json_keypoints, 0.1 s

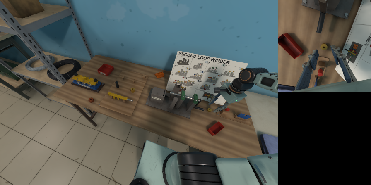R 466 -190 54, 2 0 -100, 86 50 1, 46. Base. Camera -10 160 641, 56 21 -80, 34 -94 0
{"arm": {"points": [463.9, -189.9, 174.3, 437.4, -206.5, 53.8, 494.6, -173.1, 54.8]}, "base": [0.0, 0.0, 0.000]}

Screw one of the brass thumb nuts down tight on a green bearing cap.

{"arm": {"points": [463.4, -189.6, 172.3, 436.6, -206.1, 51.8, 493.9, -172.8, 52.7]}, "base": [-0.1, -0.1, 0.000]}
